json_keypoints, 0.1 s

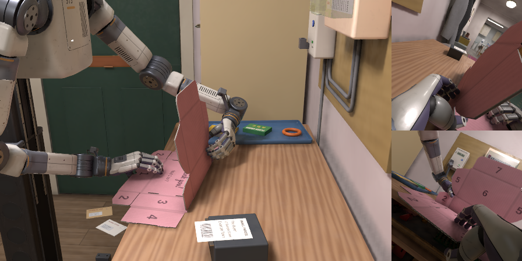R 289 73 761, 64 28 -71, 72 12 69, 59, tips 15 10 124, 21 83 125, 4 85 125, -12 83 122, -28 86 110. L 463 130 839, -75 -47 -46, -53 85 -2, 44, tips 16 -18 124, 21 -78 126, 4 -75 126, -12 -76 122, -27 -78 110. Base. Camera 565 -1085 1331, -10 94 -34, 99 10 -2
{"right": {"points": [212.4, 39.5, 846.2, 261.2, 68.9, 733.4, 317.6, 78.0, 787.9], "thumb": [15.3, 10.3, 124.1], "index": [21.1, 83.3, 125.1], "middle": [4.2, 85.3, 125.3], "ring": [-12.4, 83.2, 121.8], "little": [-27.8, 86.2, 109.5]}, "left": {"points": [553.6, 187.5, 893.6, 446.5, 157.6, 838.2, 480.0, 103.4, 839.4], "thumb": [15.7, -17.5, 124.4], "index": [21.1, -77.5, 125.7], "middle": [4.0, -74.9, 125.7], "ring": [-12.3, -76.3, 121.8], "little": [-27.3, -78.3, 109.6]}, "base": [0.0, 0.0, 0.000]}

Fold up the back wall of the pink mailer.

{"right": {"points": [214.9, 38.4, 835.8, 262.6, 69.2, 725.3, 310.7, 77.2, 766.9], "thumb": [15.3, 10.5, 124.1], "index": [21.1, 83.5, 125.1], "middle": [4.1, 57.3, 119.3], "ring": [-12.6, 76.9, 122.3], "little": [-27.3, 87.0, 108.9]}, "left": {"points": [553.0, 185.6, 891.4, 448.7, 152.1, 836.8, 473.0, 110.7, 837.0], "thumb": [15.3, -18.7, 124.6], "index": [21.1, -66.5, 124.7], "middle": [4.0, -71.9, 124.7], "ring": [-12.4, -76.1, 121.7], "little": [-27.5, -78.9, 109.6]}, "base": [0.0, 0.2, 0.000]}
